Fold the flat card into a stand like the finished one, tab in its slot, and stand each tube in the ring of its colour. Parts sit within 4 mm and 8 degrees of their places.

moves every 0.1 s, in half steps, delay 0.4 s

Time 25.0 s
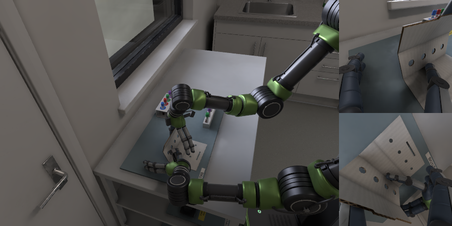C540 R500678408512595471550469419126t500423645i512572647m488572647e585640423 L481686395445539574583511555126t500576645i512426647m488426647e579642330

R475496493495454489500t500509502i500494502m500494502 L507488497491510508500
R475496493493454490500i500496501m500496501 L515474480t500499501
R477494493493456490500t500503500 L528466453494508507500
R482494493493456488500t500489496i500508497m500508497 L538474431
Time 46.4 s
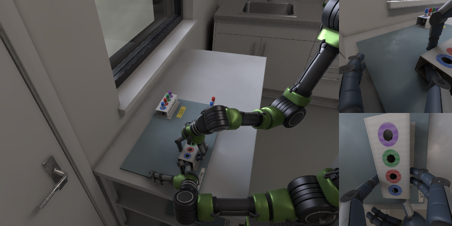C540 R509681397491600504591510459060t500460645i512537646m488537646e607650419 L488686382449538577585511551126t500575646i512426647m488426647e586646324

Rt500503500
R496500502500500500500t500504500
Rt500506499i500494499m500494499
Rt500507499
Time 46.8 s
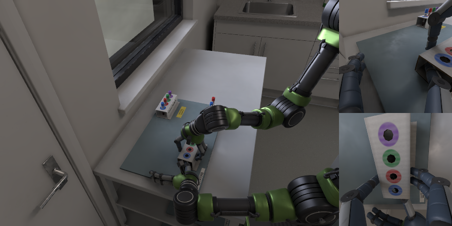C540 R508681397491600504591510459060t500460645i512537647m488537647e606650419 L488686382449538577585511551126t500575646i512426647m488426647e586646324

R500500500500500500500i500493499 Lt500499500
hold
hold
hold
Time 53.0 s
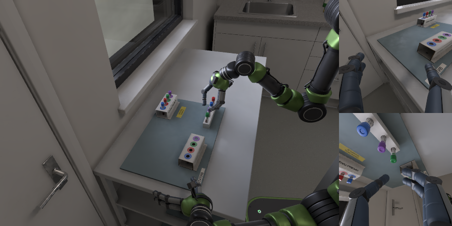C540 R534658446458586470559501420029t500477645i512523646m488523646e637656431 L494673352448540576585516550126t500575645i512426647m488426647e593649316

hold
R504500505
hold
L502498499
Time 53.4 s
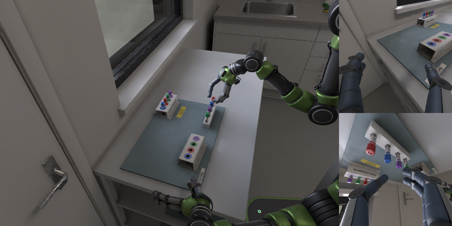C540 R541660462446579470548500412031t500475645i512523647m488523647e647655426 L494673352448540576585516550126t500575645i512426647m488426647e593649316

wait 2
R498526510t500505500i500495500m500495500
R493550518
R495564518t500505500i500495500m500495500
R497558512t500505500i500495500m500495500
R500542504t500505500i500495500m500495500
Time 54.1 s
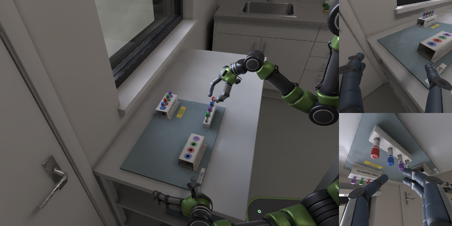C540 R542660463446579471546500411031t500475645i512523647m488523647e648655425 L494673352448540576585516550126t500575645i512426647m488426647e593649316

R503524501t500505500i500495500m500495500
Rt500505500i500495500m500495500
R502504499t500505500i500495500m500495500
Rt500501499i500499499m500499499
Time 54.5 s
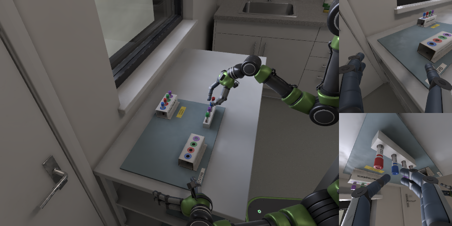C540 R541668465446579471547500412019t500481645i512517647m488518647e649655424 L494673352448540576585516550126t500575645i512426647m488426647e593649316

Rt500505498i500496498m500496498
Rt500510495i500492496m500492496
Rt500513494i500490496m500490496
Rt500512495
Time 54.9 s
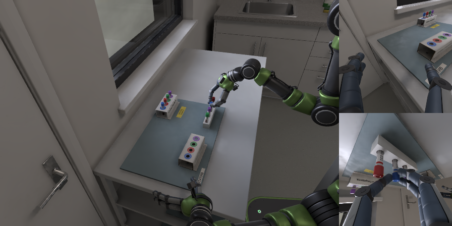C540 R541671465445579471546500411010t500486646i512513647m488513647e650654423 L494673352448540576585516550126t500575645i512426647m488426647e593649316

hold
R503492501
R503456501
R500412500
R497378493
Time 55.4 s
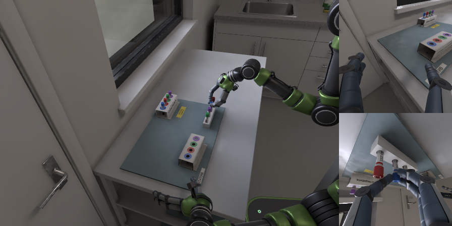C540 R541672465446579471546500411008t500487644i512512646m488512646e650654423 L494673352448540576585516550126t500575645i512426647m488426647e593649316

R493370479500498500500
R479398446500494500500
R464434413500490500500
R450468386500486500500
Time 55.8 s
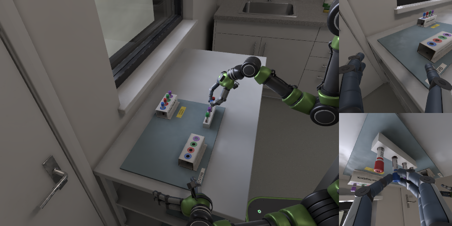C540 R541667465446579471546500411008t500487644i512512646m488512646e648655424 L494673352448540576585516550126t500575645i512426647m488426647e593649316

R445488373500486500500
R442498368500486500500
R444506367500486500500
R444510367498486501500
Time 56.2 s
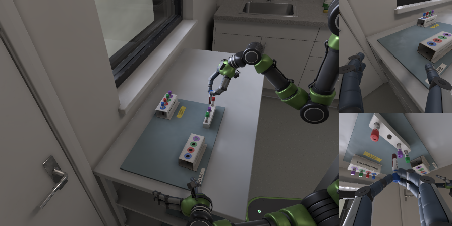C540 R538650459446579470548500412008t500487644i512512646m488512646e640656430 L494673352448540576585516550126t500575645i512426647m488426647e593649316

R444514367498484501500
R442514368498484501500
R442514368498486501500
R442514368498486501500
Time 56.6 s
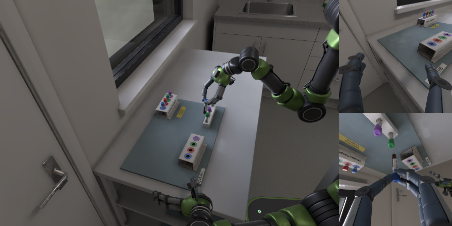C540 R529649440449579467554500416008t500487644i512512646m488512646e636656432 L494673352448540576585516550126t500575645i512426647m488426647e593649316

R442516368500486500500
R443522370501484497500
R446528377505484496500
R463524409
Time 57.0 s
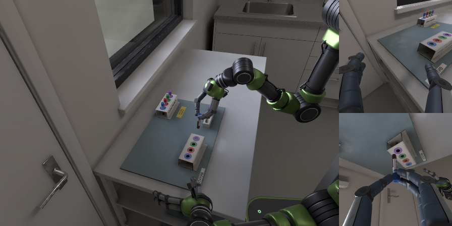C540 R520651419452579463561500421008t500487644i512512646m488512646e629655431 L494673352448540576585516550126t500575645i512426647m488426647e593649316

R479514448
hold
hold
hold
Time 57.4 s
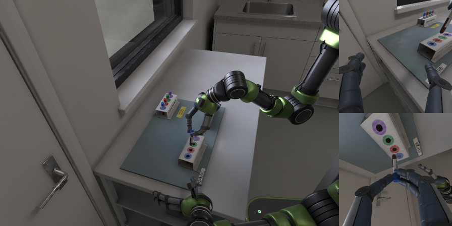C540 R510655399456580460567500426008t500488644i512512646m488512646e619654427 L494673352448540576585516550126t500575645i512426647m488426647e593649316

R503500501
hold
hold
hold
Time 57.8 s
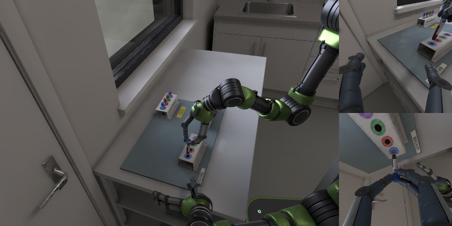C540 R508657392457581460569500427008t500488644i512512646m488512646e616653425 L494673352448540576585516550126t500575645i512426647m488426647e594649316

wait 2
R500506500502500495500
R497514499503500492500
R496518500503500492500
R497520499502500495500
R498522501
R501530502
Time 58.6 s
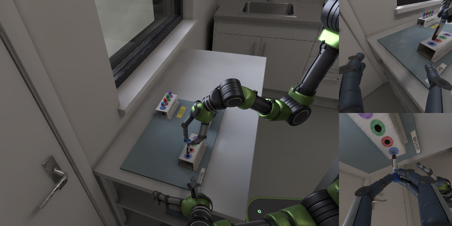C540 R508657392458581460569500427008t500488644i512512646m488512646e616653425 L494673352448540576585516550126t500575645i512426647m488426647e593649316

R503542501
R503552501
R503554501
R503548501
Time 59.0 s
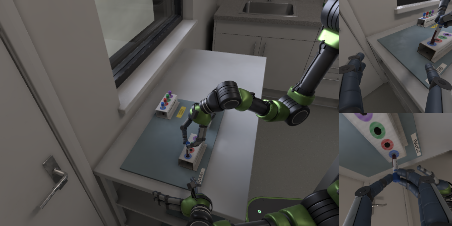C540 R507660392461583461569498427008t500488644i512512646m488512646e615653425 L494673352448540576585516550126t500575645i512426647m488426647e593649316

R501536502
R501522502
hold
R503506501
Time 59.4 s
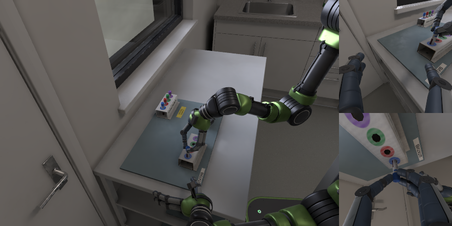C540 R507667392461583461569498427008t500488644i512512646m488512646e617654425 L494673352448540576585516550126t500575645i512426647m488426647e593649316

hold
hold
R503502501t500507497i500493498m500492497
R503502501502504499500t500503499i500498499m500497499
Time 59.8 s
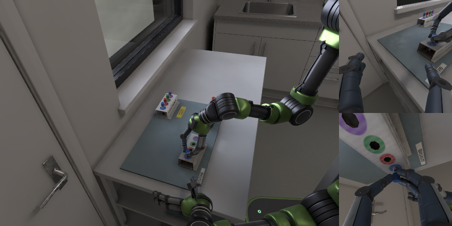C540 R507672392461583461569498427007t500488644i512512646m488512646e619654426 L494673352448540576585516550126t500575645i512426647m488426647e593649316

R503500501t500499500i500501500m500501500
R503498501500506500500t500498500i500502500m500502500
R504494500500506500500t500497500i500503500m500503500
R505486502500508500500t500496500i500504500m500504500
R512466508500510500500t500491500i500510500m500509500
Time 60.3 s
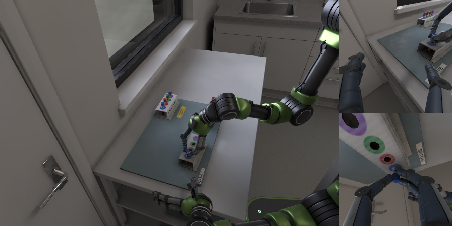C540 R507672392460583461568499427009t500487645i512512646m488513646e619654426 L494673352448540576585516550126t500575645i512426647m488426647e593649316

R520446520500514500500
R532432549500512500500
R541430580t500498500
R551448607498506501500t500499501
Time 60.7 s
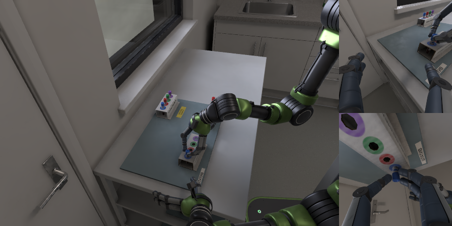C540 R507671392459583463566498425017t500483645i512516646m488517646e619654426 L494673352448540576585516550126t500575645i512426647m488426647e593649316

R557466621499506503500
R561482630499508503500
R562490632500508504500
R563494634500508504500i500500501
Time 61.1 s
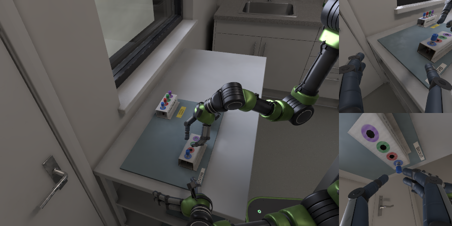C540 R511662400457583465561498421030t500476645i512523646m488523646e620654426 L494673352448540576585516550126t500575645i512426647m488426647e593649316

R562496632498508505500
R562496632498508505500
R562496632498508505500
R562496632500508504500
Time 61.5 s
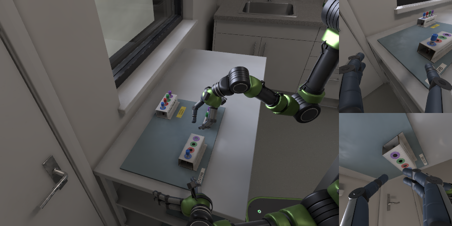C540 R520659420454582466558499419031t500475646i512523646m488524646e629655431 L494673352448540576585516550126t500575645i512426647m488426647e593649316

R562496632500508504500
R562496632500508504500
R560498633500510504500
R559508631499512503500
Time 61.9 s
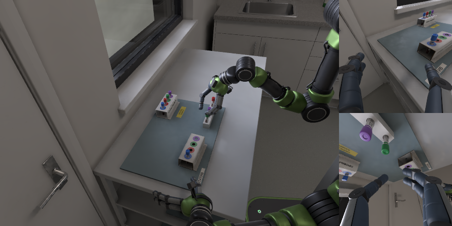C540 R530658440451581467555499416031t500475646i512524647m488524646e640656431 L494673352448540576585516550126t500575645i512426647m488426647e593649316

R556518624501512502500
R542520591501510502500
R525512552
hold
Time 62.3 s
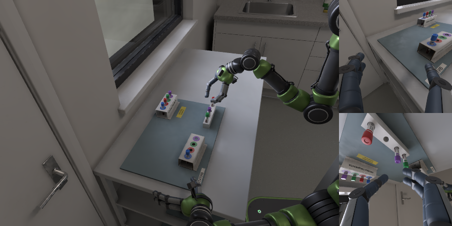C540 R539658461448579468551500414031t500475646i512524647m488524646e644655428 L494673352448540576585516550126t500575645i512426647m488426647e593649316

hold
hold
hold
R503526501t500505500i500494500m500495500
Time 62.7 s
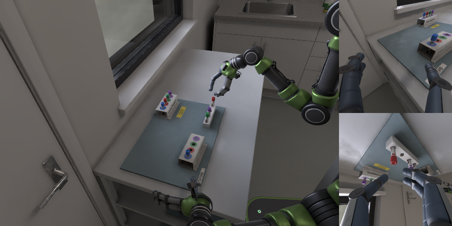C540 R545660475445578471547500412031t500475646i512524647m488524646e643655426 L494673352448540576585516550126t500575645i512426647m488426647e593649316

R503550503
R503564503t500505500i500494500
R503558501t500505500i500494500m500495500
R502540499500502500500t500505500i500494500m500495500
R502526499t500505500i500494500m500495500
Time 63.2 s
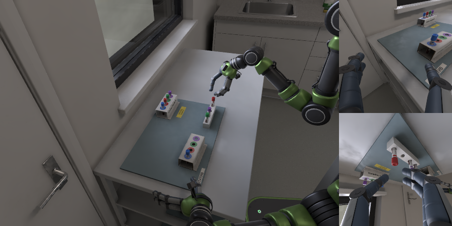C540 R545662475445579471547500412026t500478646i512521647m488521646e643655426 L494673352448540576585516550126t500575645i512426647m488426647e593649316

Rt500505500i500494499m500495500
Rt500503500i500494499m500495500
Rt500503499i500497499m500498499
Rt500508497i500495498m500495498
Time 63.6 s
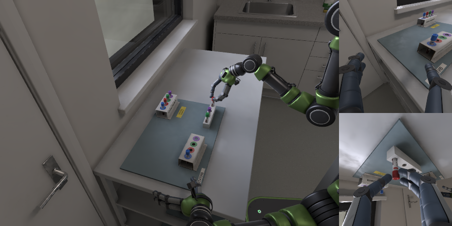C540 R545671475445579471547500412014t500484646i512514647m488516646e646655423 L494673352448540576585516550126t500575645i512426647m488426647e593649316

Rt500513494i500492496m500492496
Rt500513494i500491496m500491496
Rt500513494i500490496m500490496
Rt500512495
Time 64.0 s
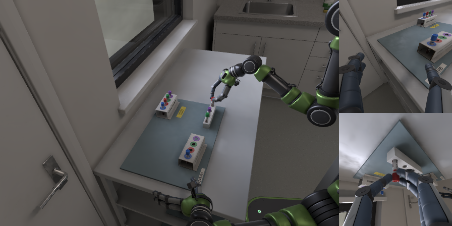C540 R545671475445579472546500411010t500486646i512511647m488514647e647655423 L494673352448540576585516550126t500575645i512426647m488426647e593649316

R502492499m500489496
R500454500
R500410500
R497376493500498500500
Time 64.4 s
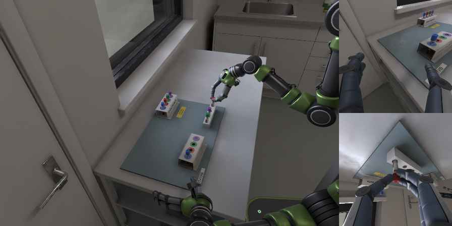C540 R545672475445579472546500411007t500488645i512510646m488514646e647655423 L494673352448540576585516550126t500575645i512426647m488426647e593649316

R492370477
R477398442500494500500
R462436408500492500500
R451470382500490500500
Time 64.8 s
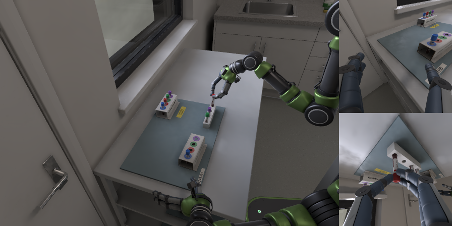C540 R545664475445579472546500411007t500488645i512510646m488514646e645655424 L494673352448540576585516550126t500575645i512426647m488426647e593649316

R445488369500490500500
R443496364500488500500
R443500364498488501500
R443506364498486501500
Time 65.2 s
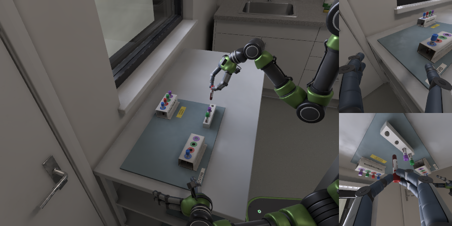C540 R541649467446579470549500413007t500488645i512509646m488514646e639656430 L494673353448540576585516550126t500575645i512426647m488426647e593649316

R443512364498486501500
R443514364500484500500
R443518364500484500500
R441516364498482501500
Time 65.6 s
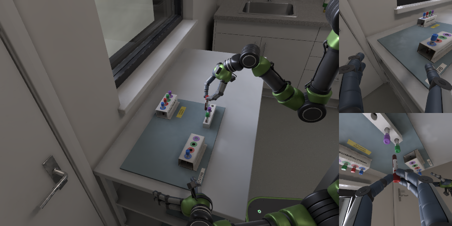C540 R531649446448579468554500416007t500488645i512509646m488514646e638656431 L494673352448540576585516550126t500575645i512426647m488426647e593649316

R442520366498482501500
R442526368501482497500
R447532375505482496500
R462526408i500492497m500488495
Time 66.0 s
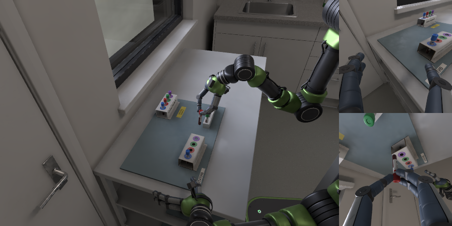C540 R522651424451579464560500420007t500488645i512509646m488514646e632656432 L494673352448540576585516550126t500575645i512426647m488426647e593649316

hold
hold
hold
hold
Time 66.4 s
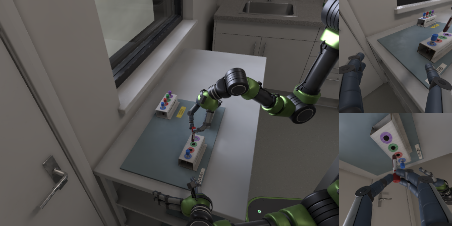C540 R513656404456581460567500426007t500488645i512509646m488514646e623655429 L494673352448540576585516550126t500575645i512426647m488426647e593649316

hold
R500508500503500497500
R498514501504500494500
R498518501504500494500
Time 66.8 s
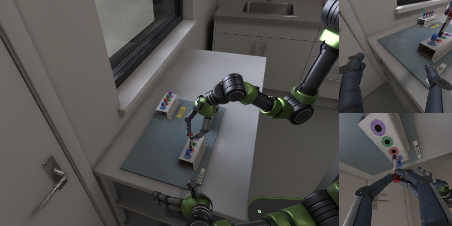C540 R511657400457581460569500428007t500488645i512509646m488513646e620654428 L494673352448540576585516550126t500575645i512426647m488426647e593649316

R498518501
R501524502
R503532501
R503544501
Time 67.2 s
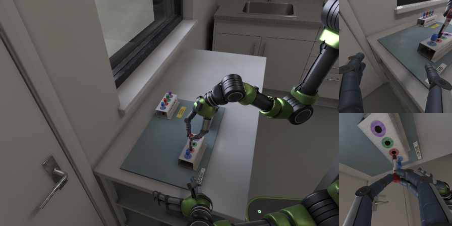C540 R511658400459582461569500428007t500488645i512509646m488513646e620654427 L494673352448540576585516550126t500575645i512426647m488426647e593649316

R503552501
R503552501
R503548501
R501534502
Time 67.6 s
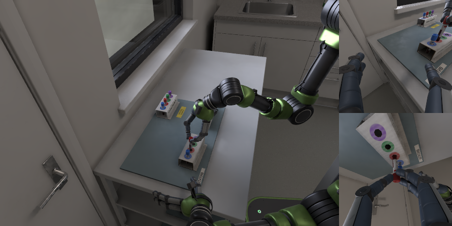C540 R511662400460583461569500428007t500488645i512509646m488513646e620654427 L494673352448540576585516550126t500575645i512426647m488426647e593649316

R501524502
hold
hold
hold
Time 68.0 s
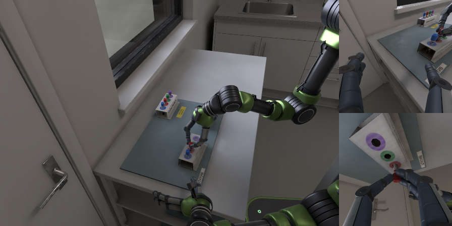C540 R511670400460583461569500428007t500488645i512509646m488513646e623655428 L494673352448540576585516550126t500575645i512426647m488426647e593649316

R502504499
hold
hold
R503502501502502499500t500506498i500496499m500494498
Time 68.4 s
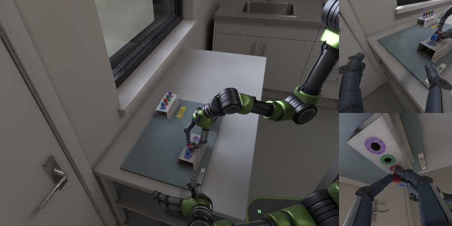C540 R510672400460583461569500428007t500488645i512509646m488513646e624655429 L494673352448540576585516550126t500575645i512426647m488426647e593649316

R503502501502504499500t500501500i500499500m500499500
R502500499t500498500i500502500m500501500
R502498499500506500500t500497500i500503500m500503500
R503494501500506500500t500496500i500504500m500504500
R505486502500508500500t500492500i500511500m500508500
R512466508500510500500t500492500i500512500m500508500
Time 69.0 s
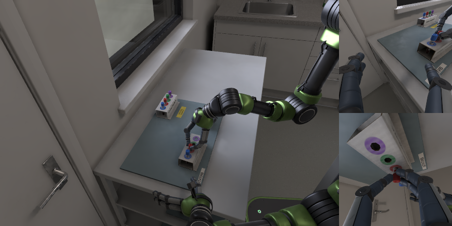C540 R511672400459583462568500427008t500487645i512510646m488514646e624655428 L494673352448540576585516550126t500575645i512426647m488426647e593649316

R521446517500514500500t500494500i500509500m500505500
R530432544
R539432570498510501500t500498500
R549448597497508503500
